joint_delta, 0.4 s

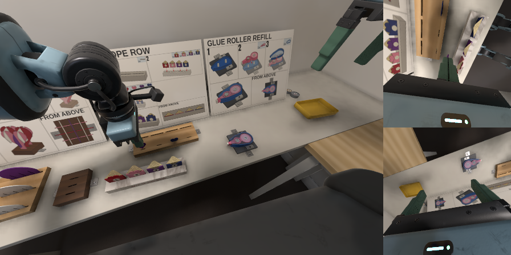R joints 22 125 29 103 127 -97 27, 418 -401 1101, 0 0 -100, 0 100 0, 110. L joints 147 27 -107 113 -72 77 -6, 442 84 914, 0 -1 -100, -100 -6 0, 1. Torso joints 329. Base. Camera 213 -17 1224, 62 -14 -77, -23 -97 0

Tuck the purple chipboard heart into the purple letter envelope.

R500501500500500500500500 L508460509582493467596499
